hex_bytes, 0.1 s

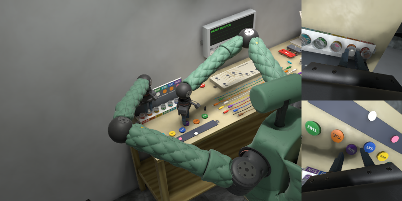R 57 1239 1406, 0 100 0, -37 0 -93, 51. L -161 1218 1501, 0 100 0, -88 0 -47, 20. Base. Camera 1279, -7 61 79, 99 12 0

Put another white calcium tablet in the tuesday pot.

7F77F88148008008008A37FF7FC7FF800800800DB2800800800
